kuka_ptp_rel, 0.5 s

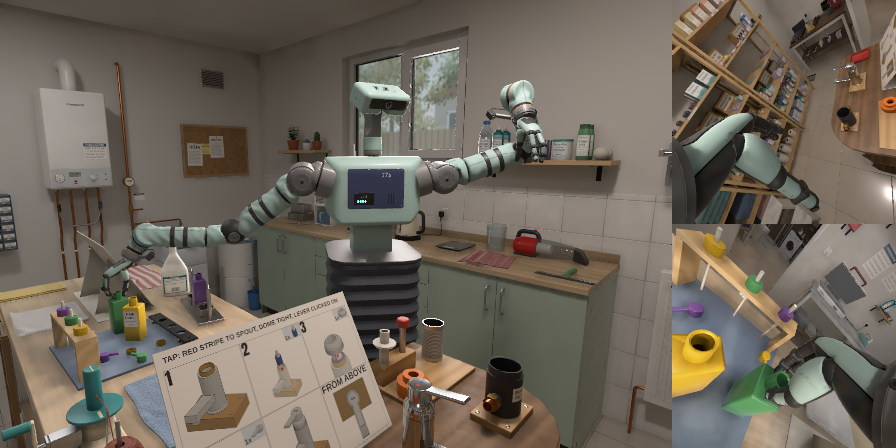R joints -9 48 73 50 54 -70 -3, 79 -843 135, 0 0 -100, 51 -86 0, 18, tips 13 22 105, 18 54 106, 3 52 106. L joints -7 104 50 118 137 -109 72, 317 365 561, 0 0 -100, -100 0 0, 81, tips 13 10 103, 18 -89 104, 3 -90 105. Torso joints 454. Base. Camera 1360 -246 571, -98 9 -17, 9 100 -1

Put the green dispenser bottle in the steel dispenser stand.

R: PTP_REL {A1 -1.40, A2 -1.47, A3 0.83, A4 7.84, A5 -0.16, A6 -6.14, A7 7.60}
R: GRIP(1.8)
R: SET_thumb({thumb_x 1.1, thumb_y 10.8, thumb_z -2.2})
R: SET_index({index_x -0.4, index_y -6.5, index_z -0.7})
R: SET_middle({middle_x 0.5, middle_y -4.4, middle_z -0.4})
L: PTP_REL {A1 0.00, A2 -0.13, A3 0.03, A4 -0.01, A5 0.01, A6 -0.11, A7 -0.03}
